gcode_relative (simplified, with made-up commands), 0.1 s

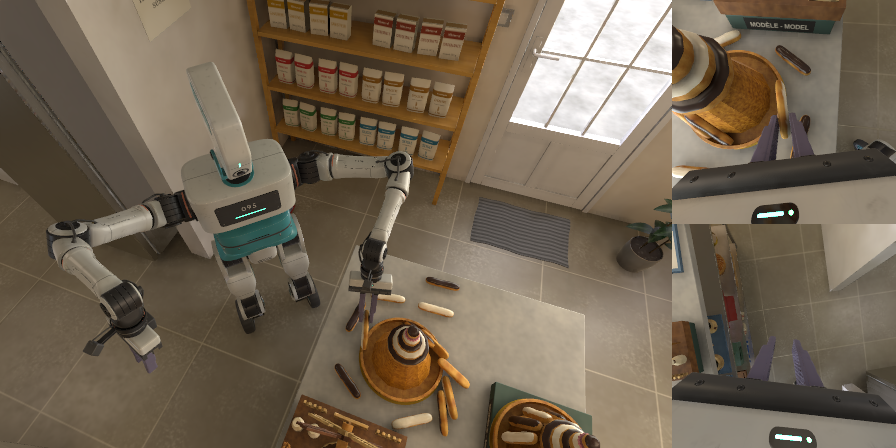R 503 -364 314, 13 -22 -97, -87 -50 0, 32. L 546 234 107, 38 -22 -90, -48 -88 2, 21. Base. Camera 931 -24 1276, -53 22 -82, 39 92 -1

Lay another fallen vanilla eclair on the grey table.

T2 G91 G1 X-12.0 Y11.9 Z-1.0 A-0.9 B1.4 C-4.7 S17.3
